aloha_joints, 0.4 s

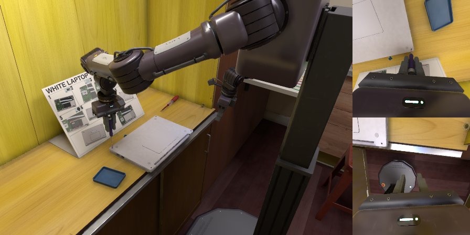R joints -31 38 -20 123 -34 -65 63, 254 -181 842, 17 3 -99, 16 -99 0, 32. L joints 59 29 -71 59 -77 -24 93, 550 216 883, 0 0 -100, 33 94 0, 15. Torso joints 864. Base. Camera -107 846 1501, 42 -73 -54, -85 -52 5
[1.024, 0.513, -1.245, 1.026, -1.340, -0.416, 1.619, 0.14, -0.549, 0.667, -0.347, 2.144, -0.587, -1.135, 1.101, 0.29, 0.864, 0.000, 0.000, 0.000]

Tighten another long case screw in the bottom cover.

[1.030, 0.511, -1.264, 1.017, -1.327, -0.402, 1.525, 0.00, -0.547, 0.663, -0.345, 2.143, -0.592, -1.136, 1.101, 0.29, 0.863, 0.000, 0.000, 0.000]
